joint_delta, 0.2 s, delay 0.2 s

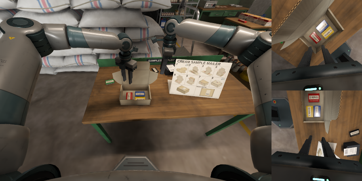R joints 98 32 -92 89 97 -93 -25, 662 -179 279, 0 0 -100, 99 -15 0, 40. L joints 103 20 -107 94 101 -77 37, 620 58 220, 1 0 -100, -56 -83 0, 40. Torso joints 751. Base. Head 0 49. Camera 135 -1 673, 66 0 -76, 0 -100 0

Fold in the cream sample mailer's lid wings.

R480434489368482519347500 L509553525498507462245500 B500500500 E499500
